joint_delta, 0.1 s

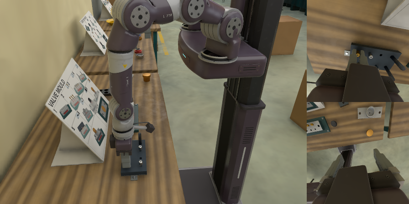R joints 29 1 20 132 0 27 -29, 276 -307 317, 0 0 -100, 0 -100 0, 94. L joints 24 64 16 95 -2 4 -23, 392 335 43, 0 0 -100, -2 -100 0, 12. Torso joints 847. Base. Camera 337 967 658, -6 -86 -51, -100 8 -2

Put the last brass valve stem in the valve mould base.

R501500500500500500499500 L501478500516504505495488 B500500500
